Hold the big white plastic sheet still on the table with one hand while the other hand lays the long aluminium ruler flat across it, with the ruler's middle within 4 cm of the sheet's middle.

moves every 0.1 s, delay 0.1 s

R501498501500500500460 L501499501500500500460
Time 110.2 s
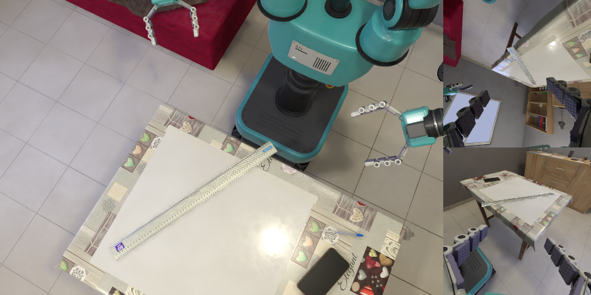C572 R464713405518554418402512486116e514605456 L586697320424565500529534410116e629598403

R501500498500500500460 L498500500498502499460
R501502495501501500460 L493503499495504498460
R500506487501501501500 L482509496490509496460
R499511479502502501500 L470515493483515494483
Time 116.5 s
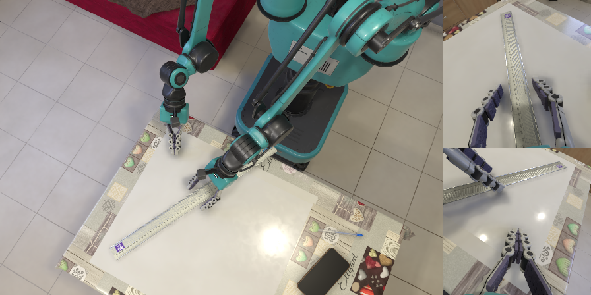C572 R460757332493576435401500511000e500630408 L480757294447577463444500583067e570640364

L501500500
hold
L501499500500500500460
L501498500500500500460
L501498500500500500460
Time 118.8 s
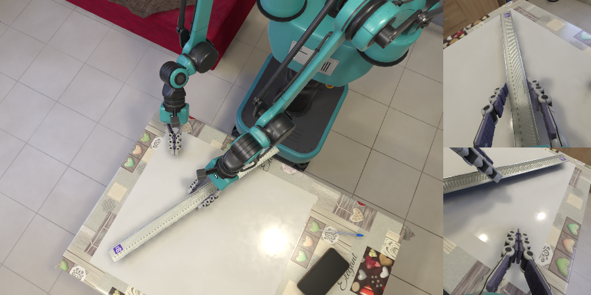C572 R460757332493576435401500511000e500630408 L480751292447577464444500583044e572637365

L511499464
L513500461
L513503461
L512506463
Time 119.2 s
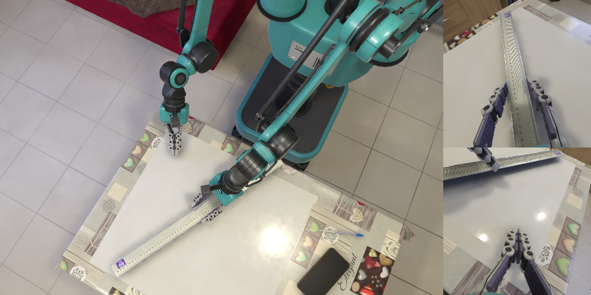C572 R460757332493576435401500511000e500630408 L484752280447577464444500583044e574640360

L510509470
L508511478
L505510488
L503507495
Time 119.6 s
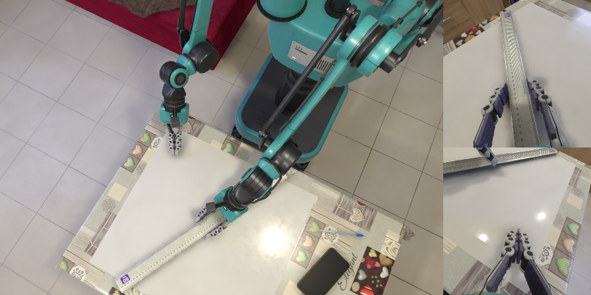C572 R460757332493576435401500511000e500630408 L487755271447577464444500583044e575645354

L501503499
hold
hold
L501500500500500500522
hold
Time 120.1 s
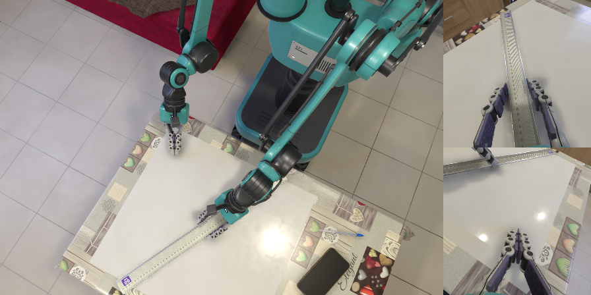C572 R460757332493576435401500511000e500630408 L487757270447576464444500583044e575647353

hold
hold
hold
hold
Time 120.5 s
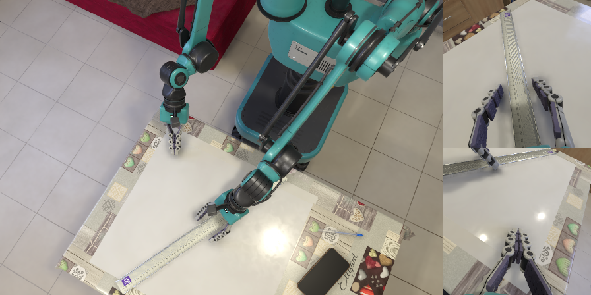C572 R460757332493576435401500511000e500630408 L487757270447577464444500583066e575648353

L501498501
L501494501
R501500500 L503488502500500500540
R501496500 L507477505500500500540
R501490501501500500540 L512467510500500500540
R502478505501500500540 L520459516500500500540
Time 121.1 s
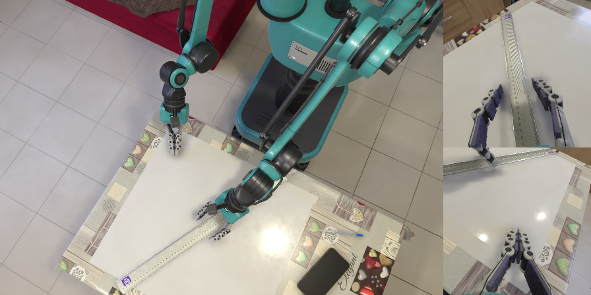C572 R460757332493576436401500510000e500630408 L487755270447577464444500583066e576645354

R503466510500500500540 L526456522500500500540
R504458520500500500540 L533458527500500500540
R504456528500500500540 L536462529500500500540
R504460533500500500540 L536468529500500500528
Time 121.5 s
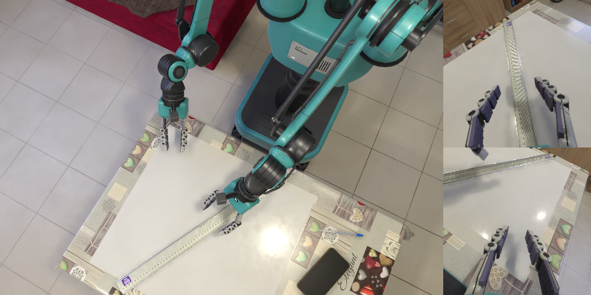C572 R460749335493577436401500510040e504623413 L495741276447577464444500583088e582631360

R504466533500500500540 L533474527
R504475527499500501540 L526482521
R503484520500500500529 L518488515
R502491511 L510493508
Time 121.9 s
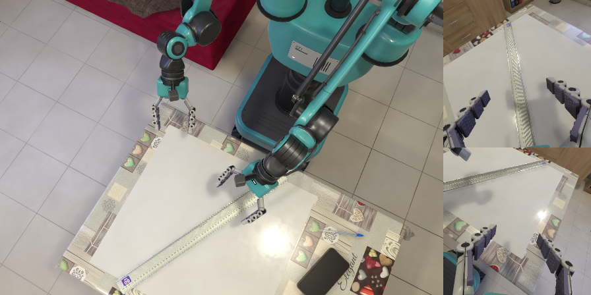C572 R461737345494577436401500510097e511613423 L506732285447577464444500583116e590620368

R501496505500500500500
hold
hold
R501498500
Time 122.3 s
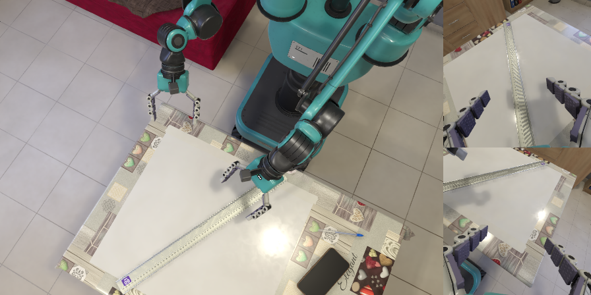C572 R462735348494577436401500510116e512611425 L508731287447577464444500583116e592618369

hold
hold
hold
R501498500
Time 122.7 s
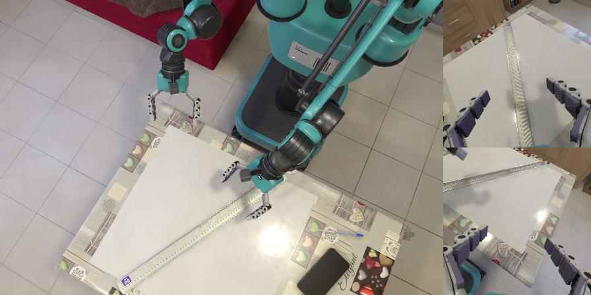C572 R462735348493576436401500510116e512611425 L508731287447577464444500583116e592618369

hold
hold
hold
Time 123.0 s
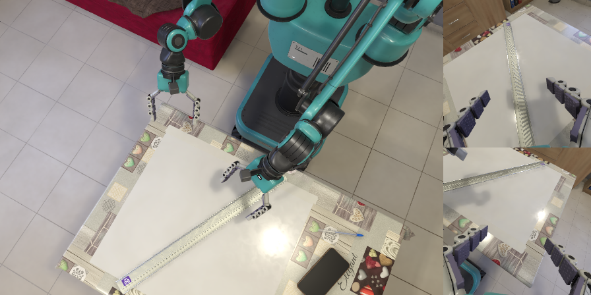C572 R462735348493576436401500510116e512611425 L508731287447577464444500583116e592618369

hold
hold
hold
hold
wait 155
done
